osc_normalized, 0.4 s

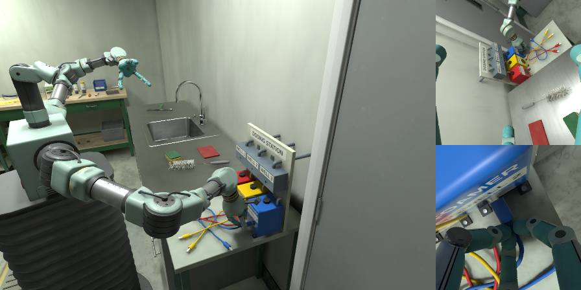R 552 -467 896, 29 -8 -95, -93 -25 -26, 0, tips 0 -5 142, 13 7 145, -2 2 146. L 444 197 1392, 2 -93 -38, -89 16 -43, 142, tips 0 82 147, 71 -41 147, -71 -41 147. Base. Camera 52 -1006 1580, 53 73 -42, 80 -60 -2

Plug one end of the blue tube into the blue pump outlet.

[0.033, -0.006, 0.002, 0.000, 0.000, 0.000, 0.35, 0.000, -0.003, 0.010, 0.000, 0.000, 0.000, 0.000, 0.000, 0.000, 0.001, 0.003, -0.001, 0.000, 0.000, 0.000, -1.00, 0.000, 0.000, 0.000, 0.000, 0.000, 0.000, 0.000, 0.000, 0.000, -0.001, 0.000, -0.001]
